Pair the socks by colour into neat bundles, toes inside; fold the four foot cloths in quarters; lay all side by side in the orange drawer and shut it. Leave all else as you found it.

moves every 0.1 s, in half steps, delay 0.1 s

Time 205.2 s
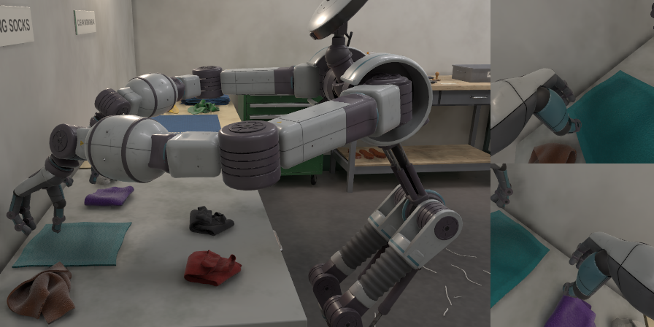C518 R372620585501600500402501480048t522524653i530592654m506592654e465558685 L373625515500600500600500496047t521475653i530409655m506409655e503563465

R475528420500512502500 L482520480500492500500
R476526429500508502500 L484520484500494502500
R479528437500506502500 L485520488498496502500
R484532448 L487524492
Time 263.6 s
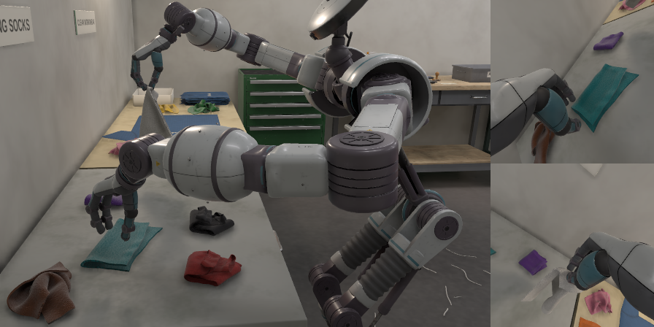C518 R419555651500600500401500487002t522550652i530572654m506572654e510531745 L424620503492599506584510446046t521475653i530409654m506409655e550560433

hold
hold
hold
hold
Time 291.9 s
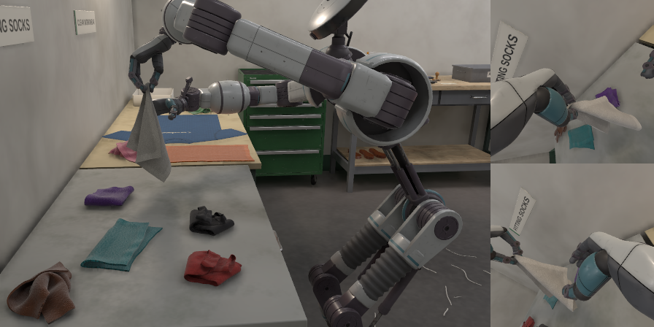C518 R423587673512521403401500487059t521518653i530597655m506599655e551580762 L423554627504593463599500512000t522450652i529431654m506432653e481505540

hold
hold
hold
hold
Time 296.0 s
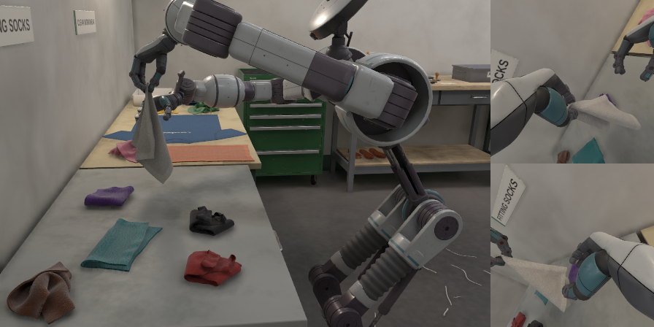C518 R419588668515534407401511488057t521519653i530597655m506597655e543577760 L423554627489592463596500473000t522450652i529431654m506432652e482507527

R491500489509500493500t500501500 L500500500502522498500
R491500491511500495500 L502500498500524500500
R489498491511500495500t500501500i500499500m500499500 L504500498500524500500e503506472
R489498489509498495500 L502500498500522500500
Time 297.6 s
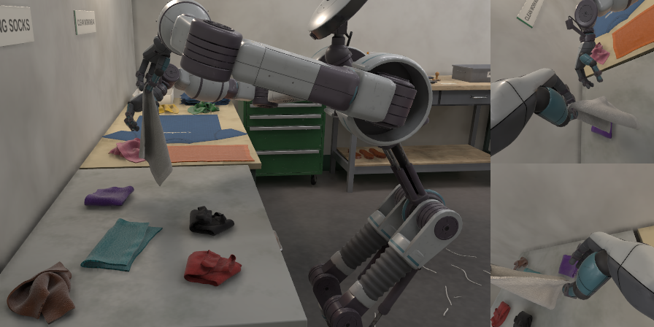C518 R411588659527554420405530488051t522522653i530594655m506594655e523579751 L423554627469593479556500417000t522450652i529430654m506432652e483517506

hold
hold
hold
hold
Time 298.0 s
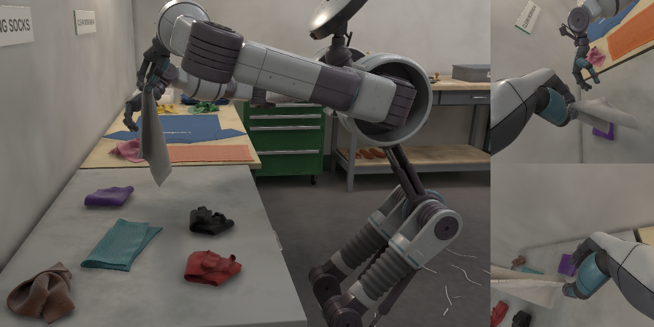C518 R410588658527555421406531489051t522522653i530594655m506594655e523579751 L423554627468593480553500415000t522450652i529430654m506432652e483517506

hold
hold
hold
R500500500
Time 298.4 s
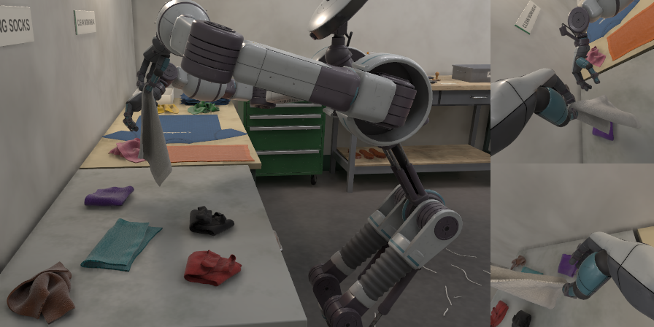C518 R410588658527555421406531489051t522522653i530594655m506594655e523579751 L423554626468593480553500416000t522450652i529430654m506432652e483517506

hold
hold
hold
hold
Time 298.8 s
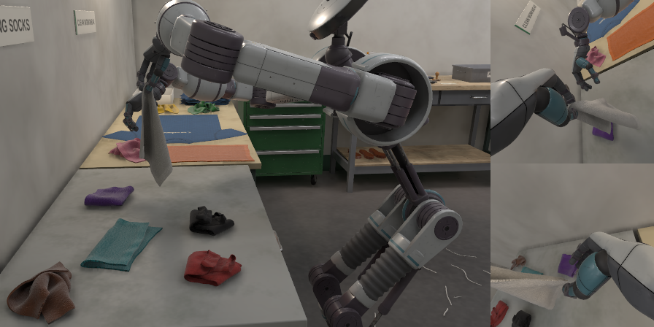C518 R410588658527555421406531489051t522522653i530594655m506594655e523579751 L423554627468593480553500416000t522450652i529430654m506432652e483517506

hold
hold
hold
hold
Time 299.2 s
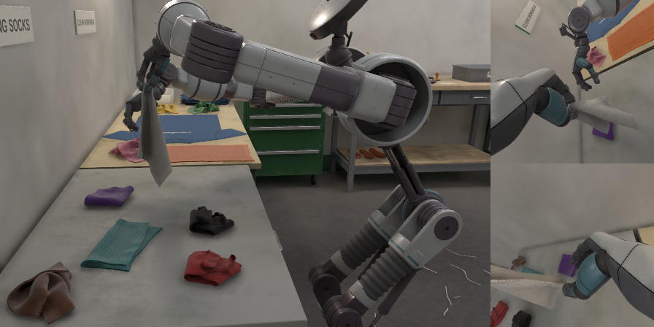C518 R410588658527555421406531489051t522522653i530594655m506594655e523579751 L423554627468593480553500416000t522450652i529430654m506432652e483517506

hold
hold
hold
hold
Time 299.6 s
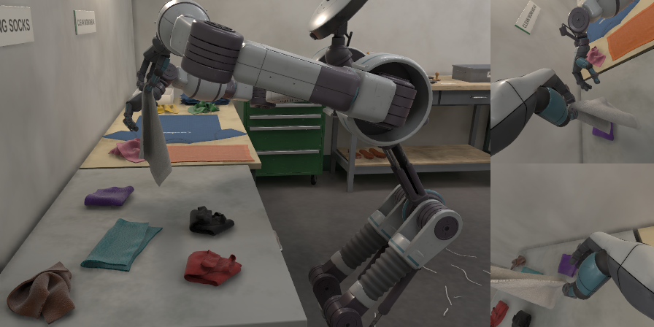C518 R410588658527555421406531489051t522522653i530594655m506594655e523579751 L423554627468593480553500416000t522450652i529430654m506432652e483517506

hold
R505516491496500503500t500501500i500499500m500499500
R510530481491502509500t500502500i500498500m500498500
R511536477489504511500t500503499i500496499m500498499
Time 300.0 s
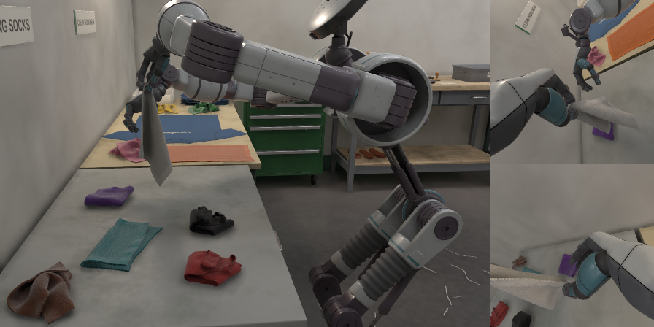C518 R411591656525553419405527488050t522523653i530593655m506593655e525580752 L423554626468593480553500416000t522450652i529430654m506432652e483517506

R511532477489502511500t500507499i500494499m500497499
R509528477491502507500t499500500i500499500m500499500
R509526475496502503500t500502500i500498500m500499500
R507524473498500502500t500499500i500501500e502504500
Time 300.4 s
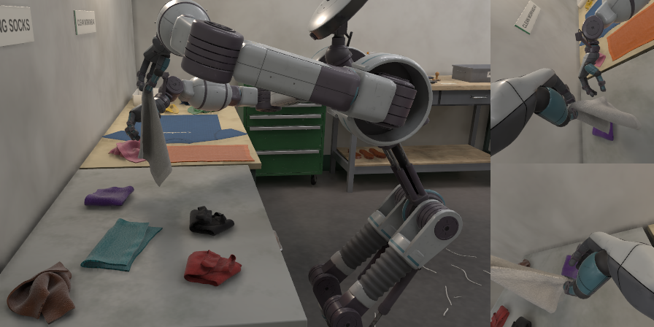C518 R413597651521549416403521488044t521526653i530589655m506591654e528584752 L423554627468593480553500415000t522450652i529430654m506432652e483517506

R508522469m500499500
R508518469t500501500i500499500
R510516469t500505500i500496500m500498500
R507512475t500499500i500501500m500501500
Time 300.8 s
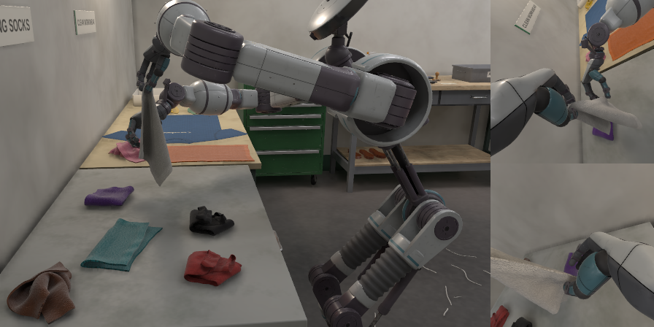C518 R415601644521549416403521488040t522528653i530588654m506589654e527585752 L423554627468593480553500416000t522450652i529430654m506432652e483517506

R504508482t500503500i500499500m500498500
R501506492t500499500i500501500m500499500
R500502498
hold
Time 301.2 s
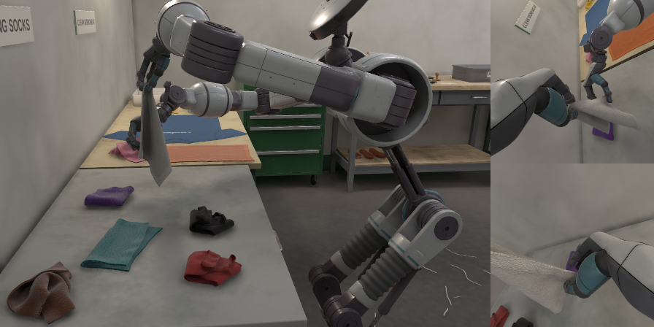C518 R415603642521549416403521488039t522528653i530588654m506588654e527586751 L423554627468593480553500416000t522450652i529430654m506432652e483517506

hold
Rt500504500i500498500m500499500
Rt500500501i500499500
Rt500501500i500499500
Rt500505499i500496499m500498499
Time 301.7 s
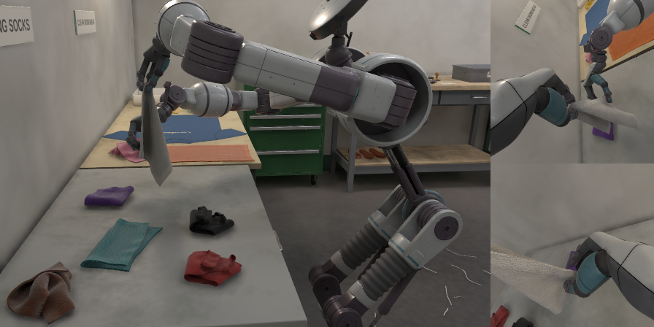C518 R415603642521549416403521488037t522529653i530587654m506587654e527586751 L423554627468593480553500416000t522450652i529430654m506432652e483517506

Rt500503500i500498500m500498500
Ri500499500m500500501
Rt500505499i500497500m500498500
Rt499500500i500499500m500498500
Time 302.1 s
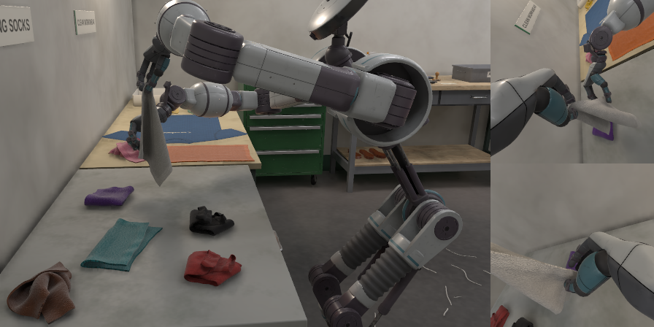C518 R415603642521549416403521488032t522533653i530584654m506586655e527586751 L423554627468593480553500416000t522450652i529430654m506432652e483517506

Rt500502500i500499500
Rt500505499i500498499m500498499
Rt500501500i500499500m500498500
Rt500499500i500501500m500500501
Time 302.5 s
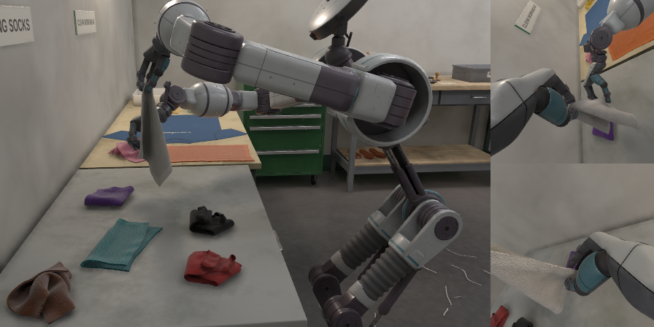C518 R415603642521549416403521488025t522537652i530582654m506583654e527586751 L423554627468593480553500416000t522450652i529430654m506432652e483517506

Rt500503500i500498500m500499500
Rt500499501i500500501m500498500
Ri500501500m500499499
Rt500505499i500498500m500497500
Rt500499500i500501500m500501500
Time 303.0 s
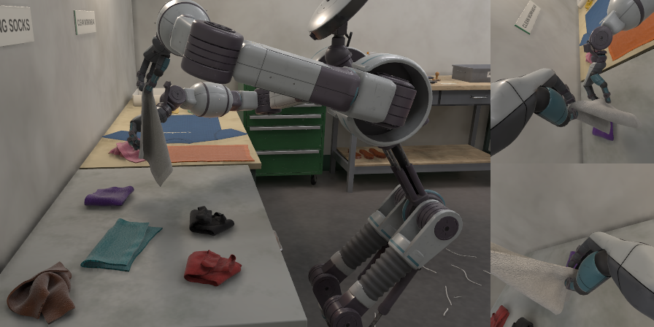C518 R415603642521549416403521488025t522537653i530582654m506582654e527586751 L423554627468593480553500416000t522450652i529430654m506432652e483517506

Rt500503499i500498500m500499500
Rt500498501i500500501
Rt500501500i500496500m500496500
Ri500496500
Rt500504499i500497499m500499500
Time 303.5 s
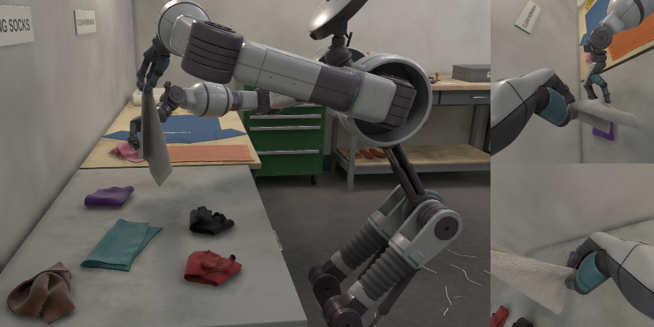C518 R415603642521549416403521488021t521538653i530579655m506579654e527586751 L423554627468593480553500416000t522450652i529430654m506432652e483517506

Rt500500501i500499500
Rt500501500m500500501
Rt500504499i500496499m500498500
Rt500502500i500498500m500498500
Rt500502501i500497501m500495500
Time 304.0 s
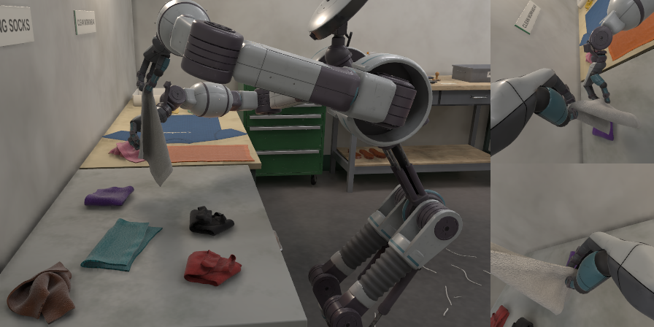C518 R415603642521549416403521488015t522541652i530575654m506578654e527586751 L423554627468593480553500416000t522450652i529430654m506432652e483517506

Rt500501500i500500501m500499500
Rt501509497i500495498m500496499
Rt501515495i500491496m500495498
Ri500492497
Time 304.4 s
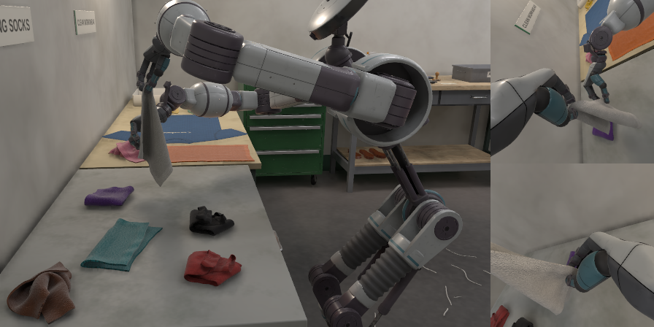C518 R415603642521549416403521488006t522547651i530572653m506574654e527586751 L423554627468593480553500416000t522450652i529430654m506432652e483517506

Rt500507498i500495499
hold
hold
Rt501507498
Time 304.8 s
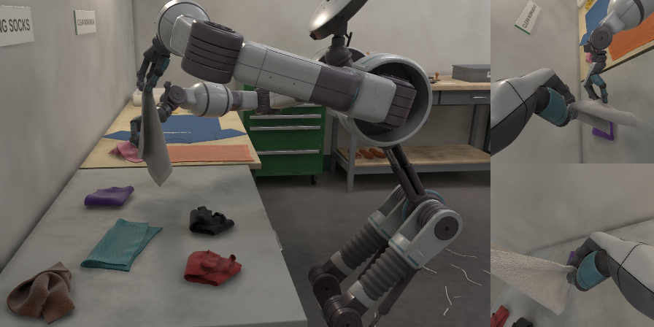C518 R415603642521549416403521488000t522550651i530570653m506571653e527586751 L423554627468593480553500416000t522450652i529430654m506432652e483517506

hold
Ri500494498m500498500
hold
hold
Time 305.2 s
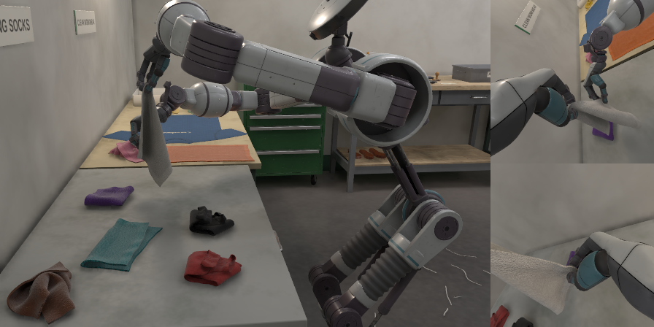C518 R415603642521549416403521488000t522550651i530571653m506570653e527586751 L423554627468593480553500416000t522450652i529430654m506432652e483517506

Rt501507498
hold
Ri499493498
Rt501508498m500498499
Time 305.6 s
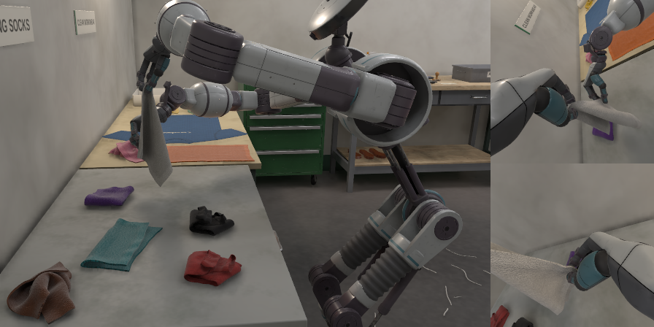C518 R415603642521549416403521488000t522550651i530571654m506570653e527586751 L423554627468593480553500416000t522450652i529430654m506432652e483517506

hold
hold
hold
Rt501508497i500492497m500498499
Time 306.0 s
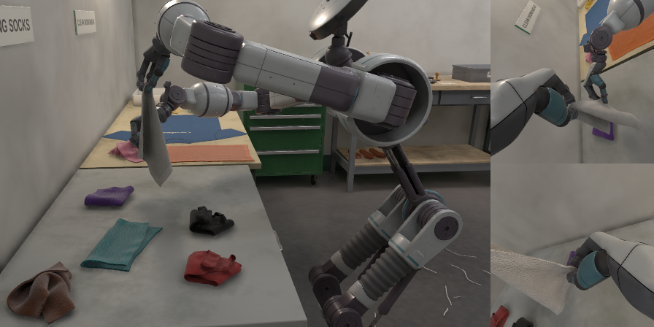C518 R415603642521549416403521488000t522550652i530571654m506570653e527586751 L423554627468593480553500416000t522450652i529430654m506432652e483517506

hold
hold
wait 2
R504494517508498503500 L504502500502490496500
R508488535518498504500 L506506503505480495500
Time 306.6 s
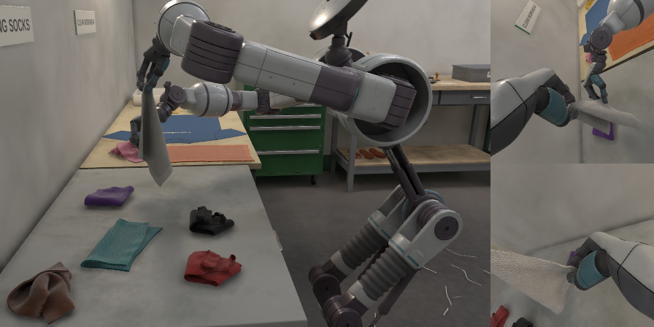C518 R415603642522550416403521488000t522550651i530571654m506570653e527585752 L423554626469593480554500416000t522450652i529430654m506432652e483517506

R509482543522496505500 L507510505505476493500
R511484542522496505500 L510510503505476493500
R509484539521494507500 L508512501507476493500
R512484538521494507500 L508512503507476495500
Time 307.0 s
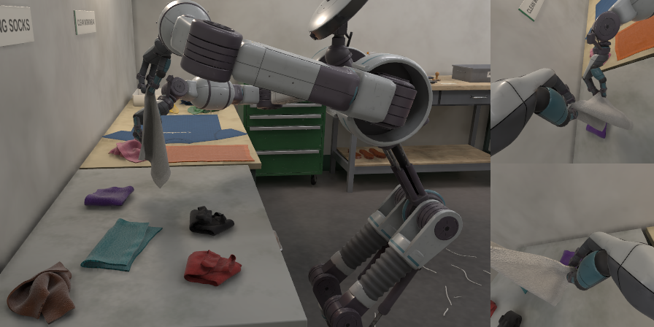C518 R417600651521563425403519488000t522550651i530571654m506570653e530579755 L425556627478595479568500427000t522450652i529430654m506432652e483517509

R512482536522496505500 L510514503507476495500
R514482536524496505500 L512514503507476495500
R514482536523496507500 L512516503507476495500e499496506
R514482532521496507500 L512516503507476495500
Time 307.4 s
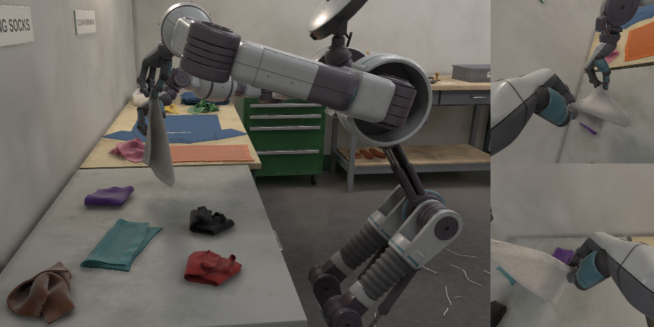C518 R420597660520575437402517488000t522550651i530571654m506570653e532573757 L428559628486597481580500440000t522450651i529430654m506432652e482517511

R514482532521496507500 L512516503509476495500
R516482530523496507500 L514518504509478495500
R517480528523496507500 L514518504509478495500
R517480528523496507500 L514518504509476495500
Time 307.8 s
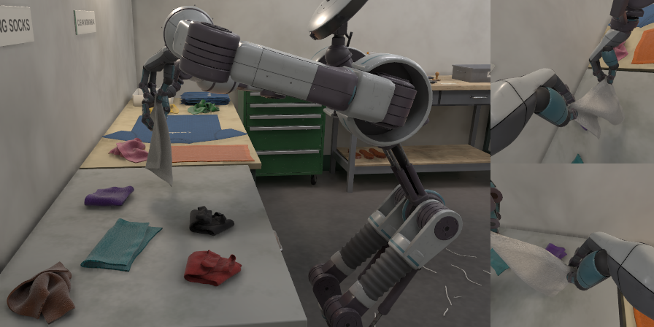C518 R423593667517585451402513488000t522550651i530571654m506570653e535568759 L431563629492599485589500455000t522450651i529430654m506432652e481519512

R519478526521496507500 L515522506511476495500
R521478527521494507500 L517524506511478495500e498506500
R521480527523494509500 L518524504510478497500e498506502
R521478525523496509500 L517522506510476497500
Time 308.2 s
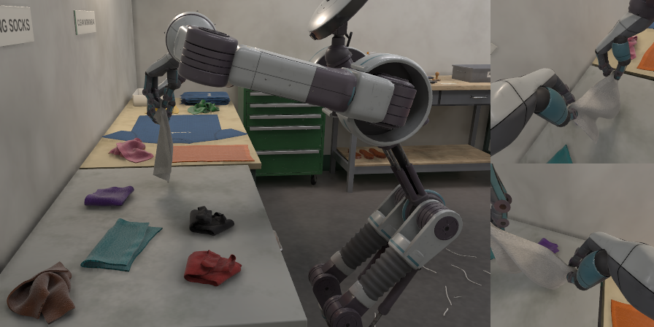C518 R427589674514593466401510487000t522550651i530571654m506570653e538563761 L434568630498600493596500471000t522450651i529430654m506432652e481520512

R521478523523496509500 L519526506510476497500
R521478523523496509500 L521528507510478497500
R524478521523494509500 L521530507512478499500
R526476521523494509500 L521530507512478499500
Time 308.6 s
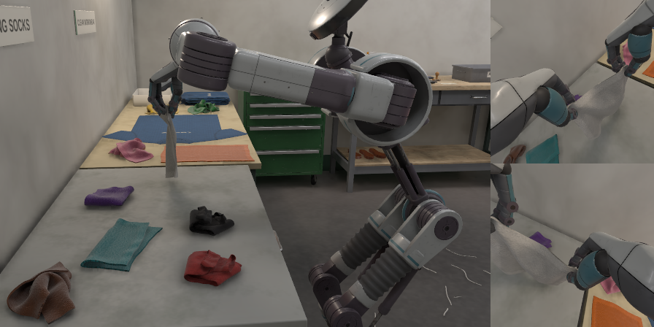C518 R432585680507598483401505485000t522550651i530571654m506570653e541559763 L439574632500600501599500489000t522450651i529430654m506432652e479525513

R526476519523496511500 L523530509512478499500
R526478519521496511500 L521528509512478499500e495516507
R515486512513498506500e513486506 L513518506
L504504500502496500500
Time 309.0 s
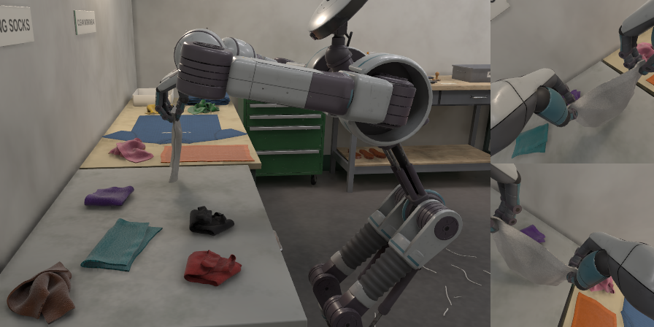C518 R437580685500600499402500482000t522550651i530571654m506569653e545556764 L443580634500599510600500505000t522450651i529430654m506432652e478528514

R500498500
R500504500
L500500500
hold
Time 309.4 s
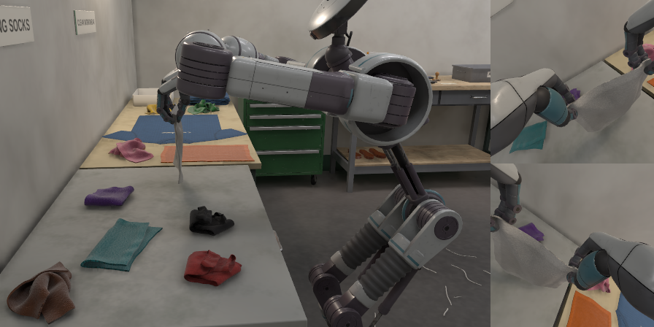C518 R437580685500600500402500483000t522550651i530571654m506569653e545555764 L443580634500599511600500505000t522450651i529430654m506432652e478528514

hold
L502498500
hold
hold
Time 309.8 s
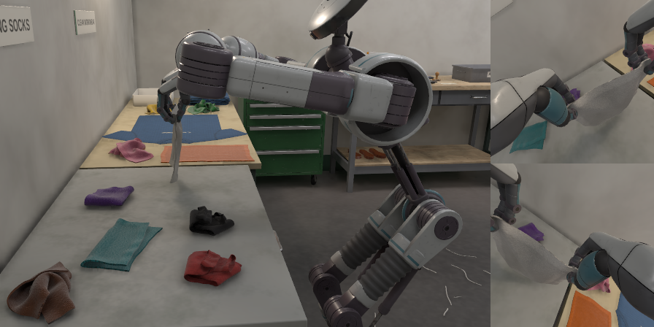C518 R437580685500600500402500483000t522550651i530571654m506569653e545555764 L444580634500599510600500505000t522450651i529430654m506432652e478528514

hold
hold
hold
hold
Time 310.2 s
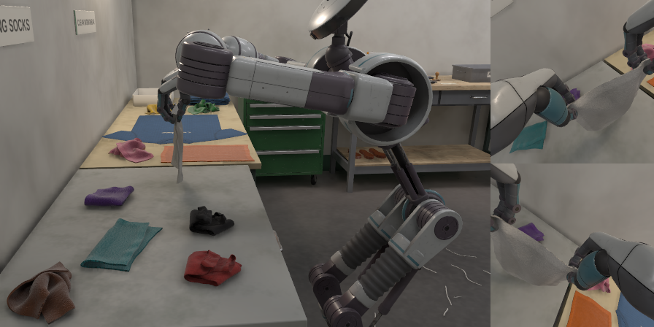C518 R437580685500600500402500483000t522550651i530571654m506569653e545555764 L444580634500599510600500505000t522450651i529430654m506432652e478528514

hold
hold
hold
hold
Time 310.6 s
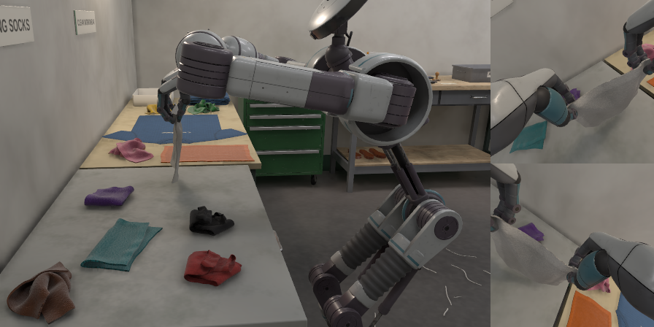C518 R437580685500600500402500483000t522550651i530571654m506569653e545555764 L444580634500599510600500505000t522450651i529430654m506432652e478528514

hold
hold
hold
hold
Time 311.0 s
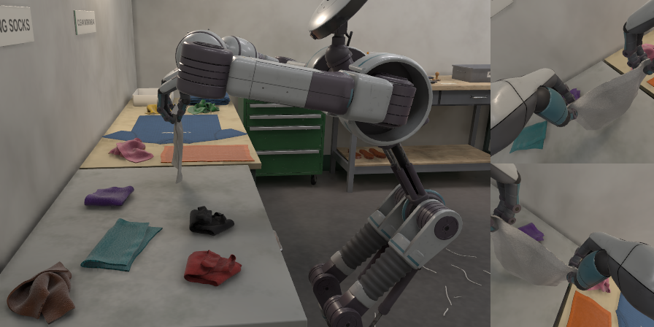C518 R437580685500600500402500483000t522550651i530571654m506569653e545555764 L444580634500599510600500505000t522450651i529430654m506432652e478528514

hold
hold
hold
hold
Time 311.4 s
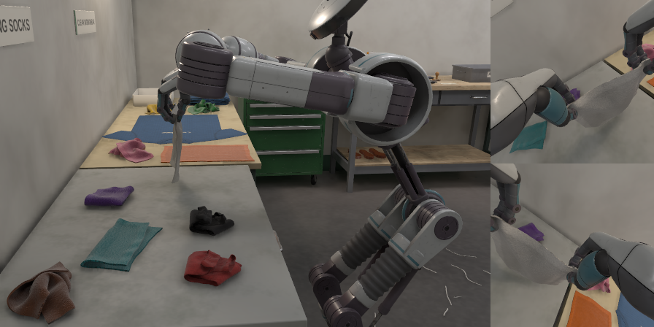C518 R437580685500600500402500483000t522550651i530571654m506569653e545555764 L444580634500599510600500505000t522450651i529430654m506432652e478528514

hold
hold
hold
hold
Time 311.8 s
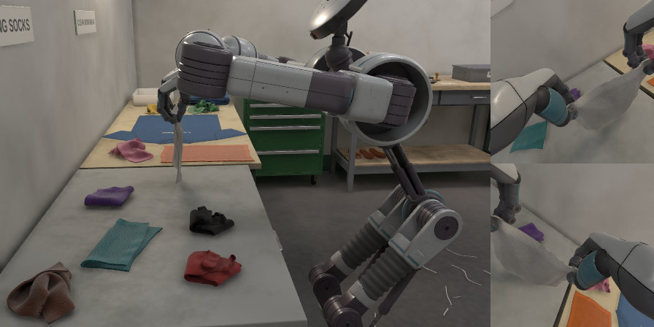C518 R437580685500600500402500483000t522550651i530571654m506569653e545555764 L444580634500599510600500505000t522450651i529430654m506432652e478528514

hold
hold
hold
hold
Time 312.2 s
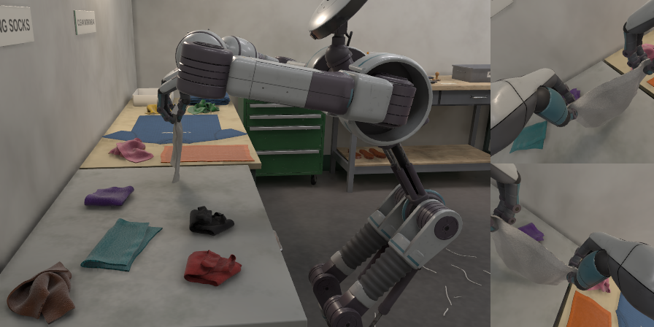C518 R437580685500600500402500483000t522550651i530571654m506569653e545555764 L444580634500599510600500505000t522450651i529430654m506432652e478528514

hold
hold
hold
hold
